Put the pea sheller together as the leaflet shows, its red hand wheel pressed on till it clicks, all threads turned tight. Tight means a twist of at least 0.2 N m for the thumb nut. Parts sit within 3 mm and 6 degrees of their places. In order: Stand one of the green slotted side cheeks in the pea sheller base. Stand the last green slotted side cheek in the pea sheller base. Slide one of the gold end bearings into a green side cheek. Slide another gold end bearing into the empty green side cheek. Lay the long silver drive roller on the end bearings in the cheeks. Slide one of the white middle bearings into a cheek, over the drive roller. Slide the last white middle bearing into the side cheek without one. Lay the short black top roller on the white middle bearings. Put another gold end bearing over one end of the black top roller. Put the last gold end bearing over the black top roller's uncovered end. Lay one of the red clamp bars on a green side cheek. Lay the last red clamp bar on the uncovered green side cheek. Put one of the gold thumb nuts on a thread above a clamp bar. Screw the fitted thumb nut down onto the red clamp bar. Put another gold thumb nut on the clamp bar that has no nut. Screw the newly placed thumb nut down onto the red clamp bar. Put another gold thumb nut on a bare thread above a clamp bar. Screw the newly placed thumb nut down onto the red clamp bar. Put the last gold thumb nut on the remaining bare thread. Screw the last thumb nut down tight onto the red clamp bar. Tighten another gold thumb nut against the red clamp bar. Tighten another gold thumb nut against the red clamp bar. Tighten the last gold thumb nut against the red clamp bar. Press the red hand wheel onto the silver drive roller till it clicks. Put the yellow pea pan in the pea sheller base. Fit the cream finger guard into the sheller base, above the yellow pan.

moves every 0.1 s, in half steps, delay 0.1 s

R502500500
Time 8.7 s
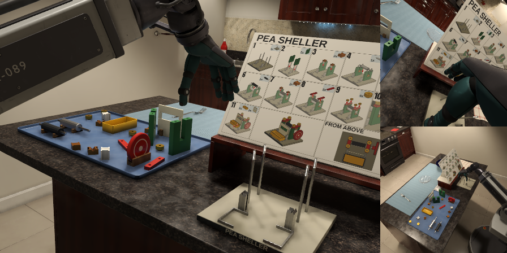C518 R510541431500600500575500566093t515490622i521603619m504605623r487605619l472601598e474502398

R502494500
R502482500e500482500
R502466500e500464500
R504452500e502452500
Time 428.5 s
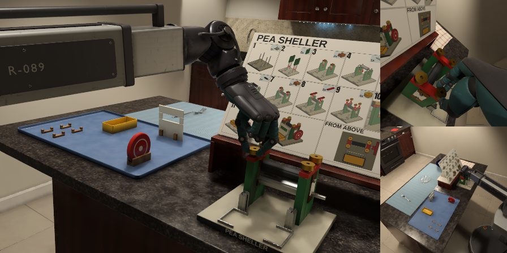C518 R538562415500600502580501440013t505533620i525560622m506561622r492528566l483531557e493515414

Rt519518494i497491498m500492497
R502500502t514513496i498493498m500494498
R502500502t504505499i499497499m500498499r500501500
Rt499500500i500499500m500500499r500500501
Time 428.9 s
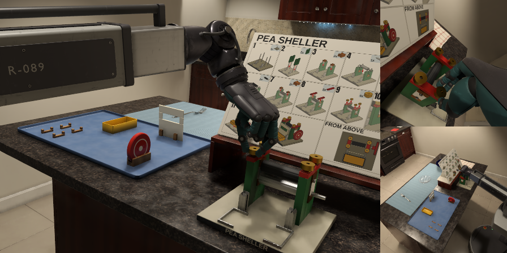C518 R538562415500600501579501439015t507532621i525561623m506562622r492528564l483531556e493515414

Ri500501500
Rt501499500m500501500
Ri499501500
Rt501497499i499503500m500502500
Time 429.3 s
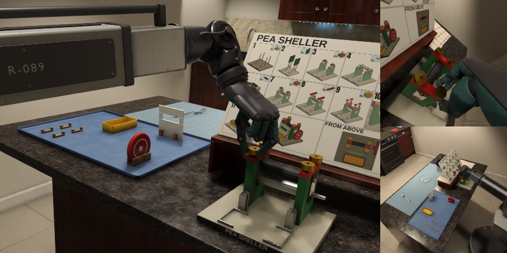C518 R538562415500600501579501439018t505530621i525562623m506564622r492528566l483531557e494515414

Rt504494500i500509500m500507500r500500503l500500502
Rt507491501i500513500m500512500r499501505l500500508
Rt507493501i499509499l500499508
Rt505497501i499503500m500504500r499502507l500501508
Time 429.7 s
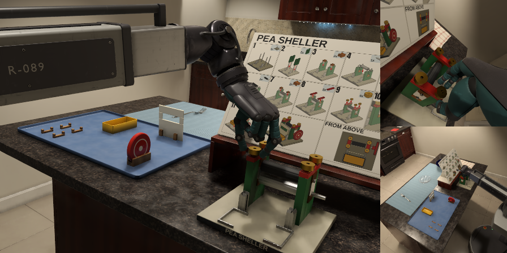C518 R538562415500600501579501439035t510523621i525573623m506573623r492529570l483531561e494515414

Rm500499500r500502506l500501505
Rt502500500m501497500r500501503l500501504
Rr500501503
Rt501500500l500501502
Rl500501502
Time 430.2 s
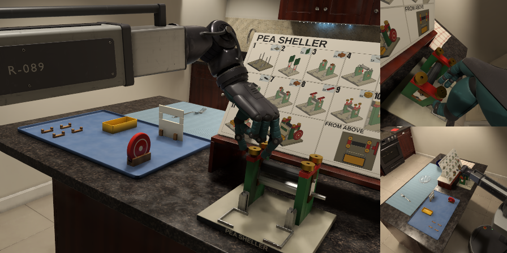C518 R538562415500600501579501439037t515522622i524574623m507573623r491531577l482531568e494515414

Rl500501503
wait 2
Rt500503500i500495500m500497500
Rt500504500i500494500m500496500
Rt500504500i500494500m500496500
Rt500504500i500494500m500496500
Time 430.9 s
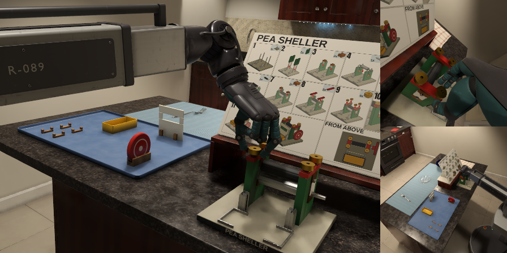C518 R538562415500600501579501439031t515524622i524570623m507570623r491532579l482532570e494515414

Rt500504500i500494499m500496500
Ri500493499m500496500
Rt500504500i500499500m500496500
Rt500504500i499501500m500496500
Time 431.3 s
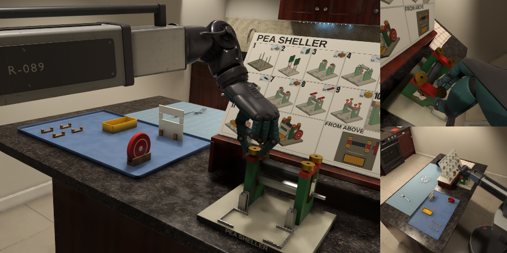C518 R538562415500600501579501439022t515528622i524564623m507566623r491532579l482532570e494515414

Rt501508498i499496499m499496499r500500499
Rt503524490i498486496m499488495r500499496l501499497
Rt504533484i497481494m499483492l501499496
Rt504531484m499484492r500499496
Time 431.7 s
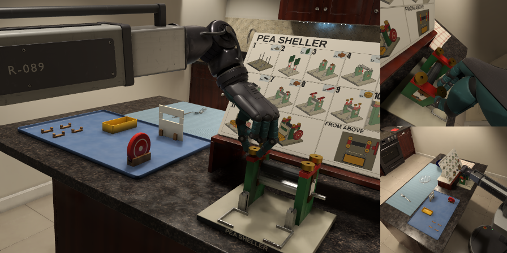C518 R538562415500600501579501439017t515531621i524562623m506563623r491531577l483532568e494515414

R502500500500508500500t504532484i496481494m499483492r500499496l501499496
R500500500500524500500r500499496l501500496
R500500500498536500500t505533483i497480494m500482492r500499496l501500496
R498500500498540502500t507537479i497477492m500479490r500499496l501500496
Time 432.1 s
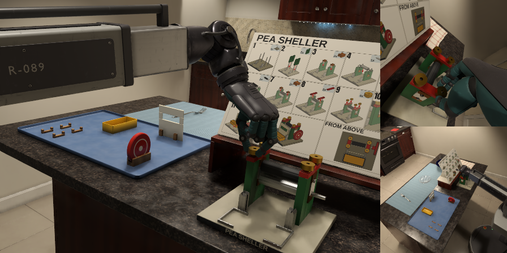C518 R538562416500600501572501431016t513532621i523562623m506563622r492530573l483531563e495515416

R498500500500540502500t510541475i496476491m499477488r500499496l501500496
R498500502500538500500t511542473m496475486r500499496
R500500504500538500500m495474486r500499496l500500497
R498500500500540502500t514541474i494477491r500500496
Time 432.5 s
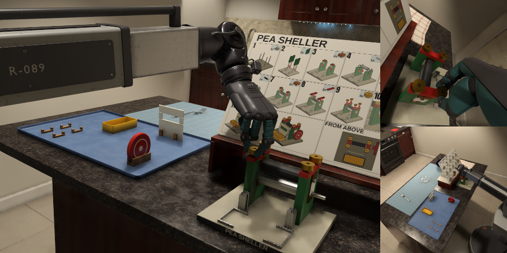C518 R538562416501600501551500414014t508534620i525560622m507565623r492529568l484531559e500515422

R498500498500540502500t517540474m497473484r500500496
R498500500500540502500
R498500502500532502500t519541473i495476490m497473485r500500497
hold
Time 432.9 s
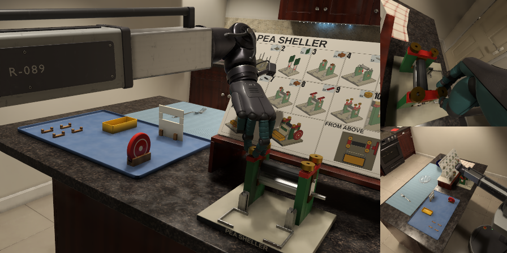C518 R538562416501600501525500403013t505534620i525560622m508564623r492528565l483531556e506515426

Rt521541473
hold
Rt522541472
Rt513523490i498487496m499486494r500500499
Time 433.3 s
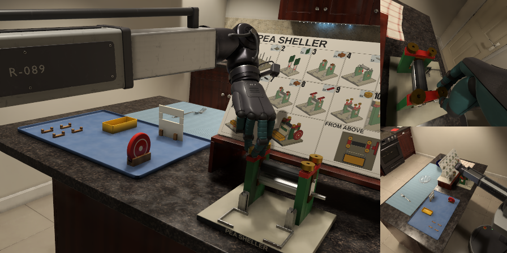C518 R538562416500600500522500402014t505534620i523561622m506564623r492528565l483531556e508515427

Rt499500500i500499500m501500500r500500501l500500501
Rt499499500i499500500m500501500r499500500l500500501
Rt500499500i499500500r500500499l501500500
Ri499500500m500500499r500500499l500500499
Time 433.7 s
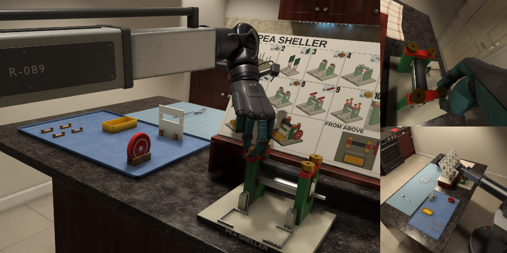C518 R538562416500600500521500402018t504532620i524563623m506567623r492528566l483531557e508515427

Rt501499500
Rt501495499i500504499m500504499r500500501l500500501
Rt505490501i500509499m500508500r500501506l500500506
Rt507489502i500514499m500510500l500501510
Rt507493502i500510499m500506500l500500507
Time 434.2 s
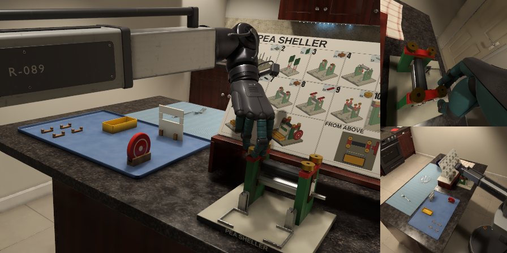C518 R538562416500600501521501402031t508526620i524570623m506573623r492529569l483531559e508515427

Rt505497501i500503500m500501500r500501503l500500506
Ri500497500m500498500r499501503l500500505
R502490500500498500500t502500500m500497500r499501503
R502476500500494500500i500498500r499501503
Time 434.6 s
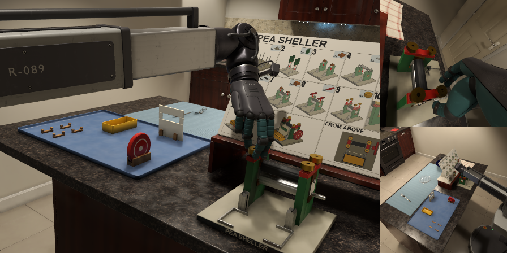C518 R538562416500600501521501402040t514521622i524575623m506575623r492530575l483531567e508515427

R504470504500486500500r500501503l500501502
R506480506500472500500l500501502
R509490507500464500500l500501502
R509498507500460500500l500501502
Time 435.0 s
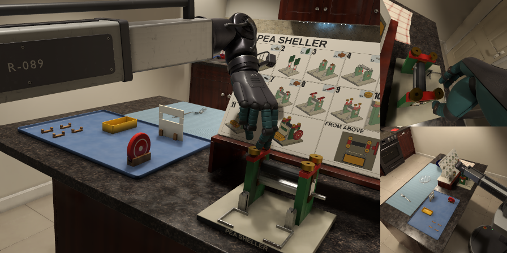C518 R538557417500600501535501406038t515521622i524574623m506574623r491531578l482532569e506511427

R509500509500460500500
R507500508500462500500
R507500508500462500500
R509500507502460498500
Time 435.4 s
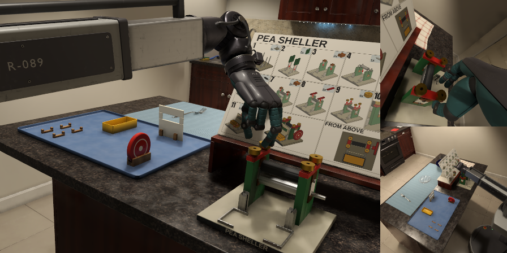C518 R540557419499600500560501420038t515521622i524574623m506574623r491531579l482532570e501510424

R509500507502460498500
R509500507500462500500
R509500507500462500500
R509500507502460498500
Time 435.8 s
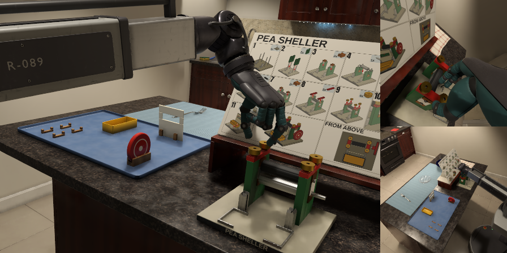C518 R541557420499600500580501440038t515521622i524574623m506574623r491531579l482532570e498510420

R507500508502460498500
R509500507500462500500
R509500507500462500500
R509500507502462500500
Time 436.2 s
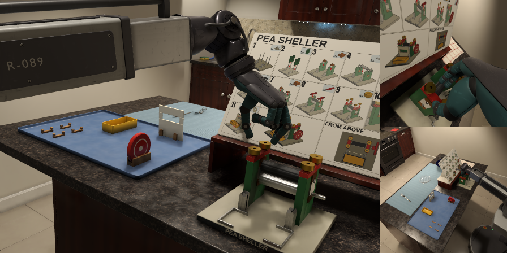C518 R543557422499600500594501465038t515521622i524574623m506574623r491531579l482532570e496511415

R509500507502462498500
R509500507500462498500
R509500507500460500500
R509500509502460500500
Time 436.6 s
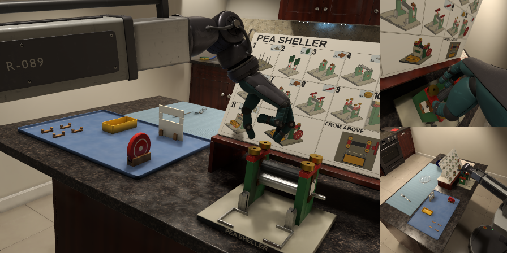C518 R544557423500600500600500492038t515521622i524574623m506574623r491531579l482532570e495511409

R509504507502462500500
R509508507502464500500
R506516506500470500500
R504526504500482500500
